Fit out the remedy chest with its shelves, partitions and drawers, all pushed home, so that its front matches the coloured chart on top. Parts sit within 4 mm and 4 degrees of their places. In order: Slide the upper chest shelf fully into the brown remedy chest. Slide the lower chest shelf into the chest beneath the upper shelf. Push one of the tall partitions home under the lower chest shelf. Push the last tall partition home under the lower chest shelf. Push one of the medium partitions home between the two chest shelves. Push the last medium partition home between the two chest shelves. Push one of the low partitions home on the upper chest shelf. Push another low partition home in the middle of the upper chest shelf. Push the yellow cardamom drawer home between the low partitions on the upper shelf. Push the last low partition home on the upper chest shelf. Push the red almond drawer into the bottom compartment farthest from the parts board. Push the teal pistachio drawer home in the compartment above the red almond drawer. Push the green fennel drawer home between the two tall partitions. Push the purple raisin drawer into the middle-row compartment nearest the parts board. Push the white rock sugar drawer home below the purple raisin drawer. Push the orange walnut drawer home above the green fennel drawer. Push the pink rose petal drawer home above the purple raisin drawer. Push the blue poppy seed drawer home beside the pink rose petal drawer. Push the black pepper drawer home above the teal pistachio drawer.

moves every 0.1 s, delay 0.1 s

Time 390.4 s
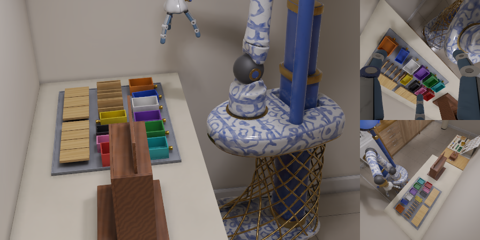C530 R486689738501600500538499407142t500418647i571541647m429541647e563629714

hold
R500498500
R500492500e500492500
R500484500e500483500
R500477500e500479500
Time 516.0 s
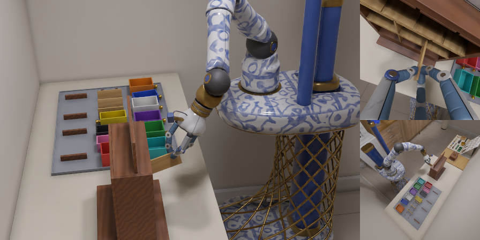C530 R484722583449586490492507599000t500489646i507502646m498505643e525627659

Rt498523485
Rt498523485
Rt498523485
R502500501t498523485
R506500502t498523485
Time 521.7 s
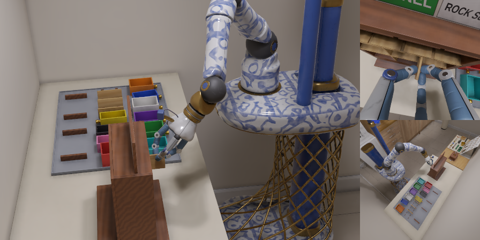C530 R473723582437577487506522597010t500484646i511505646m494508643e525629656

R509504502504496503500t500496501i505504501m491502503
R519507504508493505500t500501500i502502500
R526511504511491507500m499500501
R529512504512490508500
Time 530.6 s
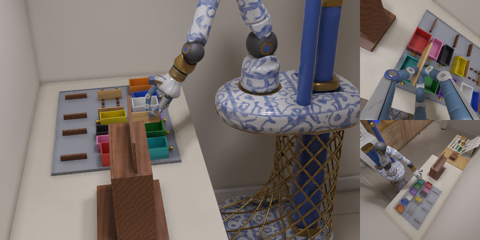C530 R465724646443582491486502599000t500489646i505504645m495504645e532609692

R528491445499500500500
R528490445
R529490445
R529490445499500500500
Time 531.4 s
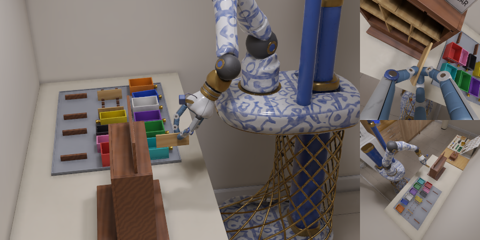C530 R491715594443582490487503599000t500489646i505504645m495504645e527620666

R527491448
R523492451
R511493454
R499493457499500500500
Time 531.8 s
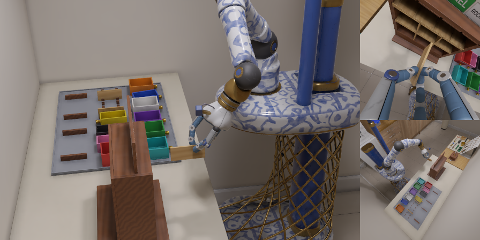C530 R501711571444582490487503599000t500489646i505504645m495504645e529631650

R485495467
R475497479
R473498489
R477499494
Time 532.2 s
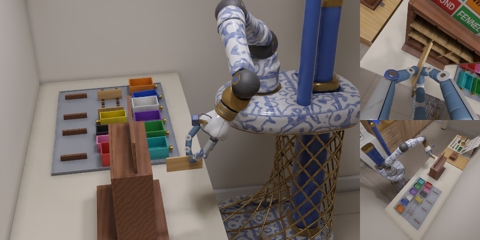C530 R494710558444582490487503599000t500489646i505504645m495504645e527640643

R486499497
hold
hold
hold
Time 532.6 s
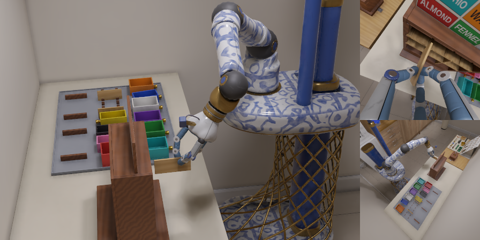C530 R489710557444582490487503599000t500489646i505504645m495504645e526641643

hold
hold
R498500500
R496500499
R494499498
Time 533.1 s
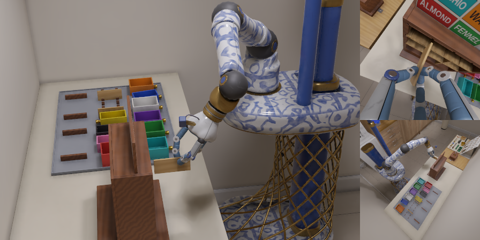C530 R488710557443582490487503599000t500489646i505504645m495504645e526641643

R494499498
R495500499
R495500500
R495499500
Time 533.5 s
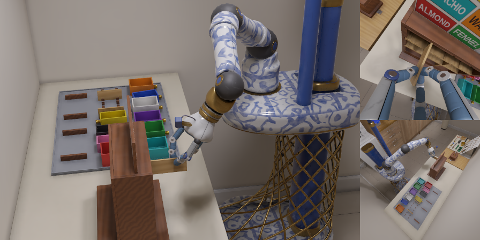C530 R485709556443582490487503599000t500489646i505504645m495504645e525643643

R495499499
R496500499
hold
hold
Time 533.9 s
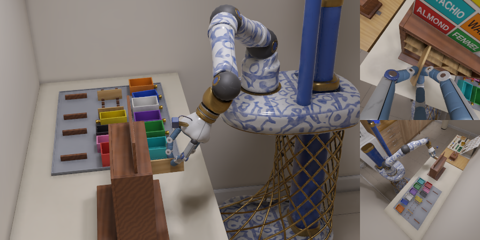C530 R484709556443582490487503599000t500489646i505504645m495504645e524643642

hold
R494499499
R488500498499500501500
R485500498
R486499498t500516492i481489486m519488486
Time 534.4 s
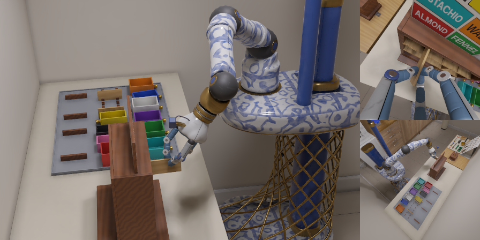C530 R480710556443581489487504599000t500489646i505504645m495504645e523645642

R490500499t500505497i493496496m507496496
R494500499t500499500i501500500m499500500
R496499499t500499500i501501500m499500500
R497500500t500499499i501501499m498501499
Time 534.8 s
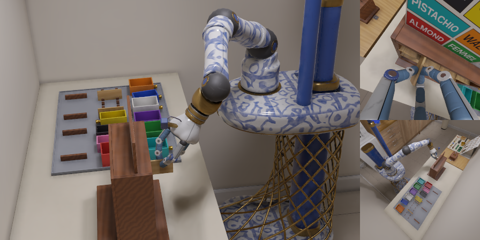C530 R476709555443581489487504599003t500487646i506504646m494505646e522646642

Rt500499499i501501499
R500499500t500495500i506503500m494503500
Rt500492500i509504500m492504501
R502500501500500501500t500493501i508504501m492504502
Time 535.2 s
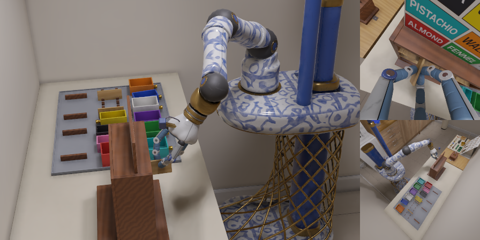C530 R476709555443581489487504599011t500483646i510506646m490507645e522646642

R510503503500500503500t500498500
R520506504499500506500m497501501
R528510505499500509500t500502500i502501500
R532511505500500511500
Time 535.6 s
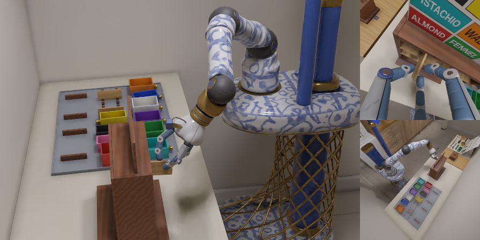C530 R482711556437577488486504599023t500479646i516509646m484510647e526643642

R528509503500500509500m499500500
R519506499500500506500
R507503494
R499501490
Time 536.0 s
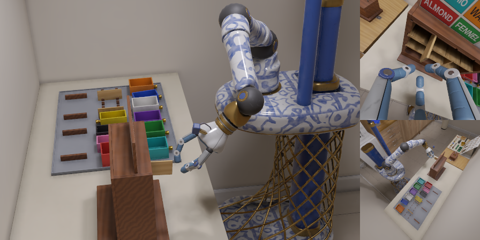C530 R491715557429570488486502599023t500480646i517510646m483510647e531642640

R489500492
R481499495
R476499496
R475500496
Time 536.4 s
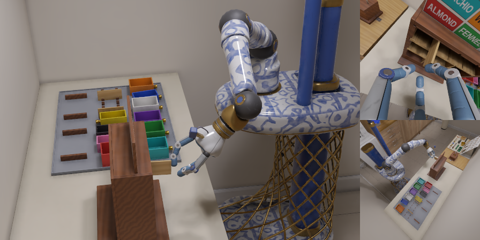C530 R486715553429569489486502599024t500480646i517510646m483510647e530647637

R476499496
R479499497
R485500498
R491499498
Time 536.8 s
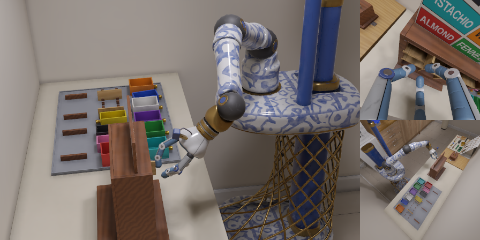C530 R476715552429570489486502599024t500480646i517510646m483510647e527650637

R496499499
hold
Ri500500501
hold
R501500501
R510500503
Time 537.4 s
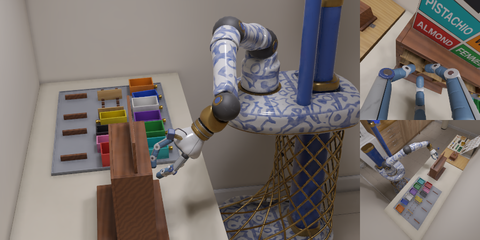C530 R474714551429569488486502599023t500480646i517510647m483510647e526650637

R520501508501498500500
R524501518503494501500
R520503530506490501500
R506505539508487501500
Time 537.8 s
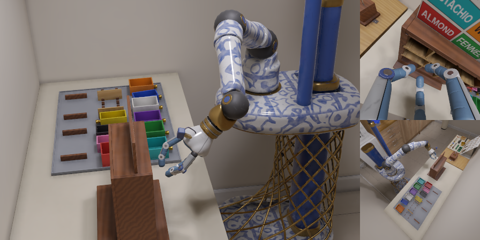C530 R483715557429569486479499598024t500480646i517510647m483510647e527640643

R492506545510484501500
R483507551512481502500
R479508557514478502500
R478509559514477502500
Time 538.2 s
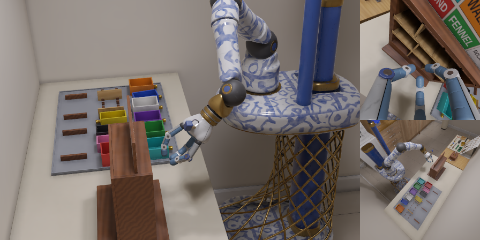C530 R480718577431569478454483587023t500480646i517510647m483510647e524626660

R478509560514477502500
R478510560515477502500
R478510559514477502500
R478509558514478502500
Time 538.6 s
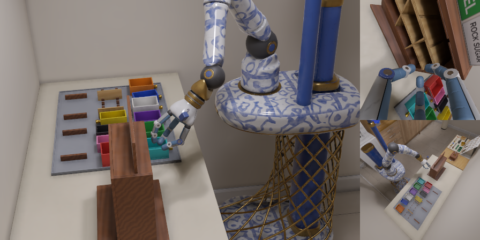C530 R471723604439573470428464560023t500480646i517510647m483510647e525616678

R478509559514478502500
R478509559514477502500
R478509559514477502500
R477509558514477502500
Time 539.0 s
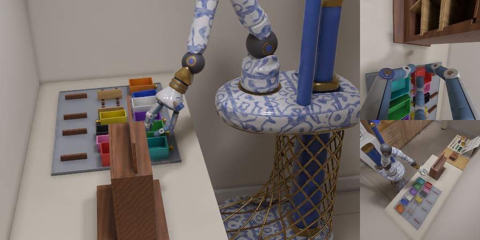C530 R463727630448578466415453523023t500480646i517510647m483510647e524613692

R477509558514477503500
R477509559514477503500
R477509559514477503500
R477509559513477503500
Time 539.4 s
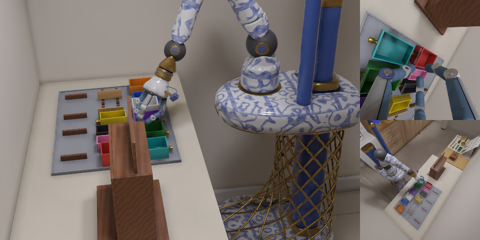C530 R454731657457584466416450481023t500480646i517510647m483510647e520614710

R478509558513477502500
R478509559514477503500
R477509558514478503500e492511524
R478509558514478503500
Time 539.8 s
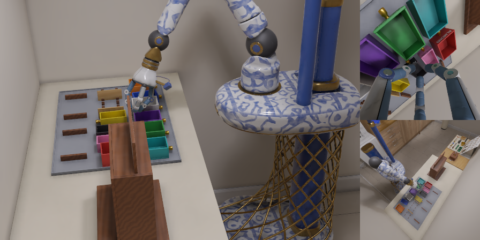C530 R446736683466589470431455443023t500480646i517510647m483510647e516620725

R478509557514477503500
R478509558514477503500
R478509558514477503500
R478509557514477503500
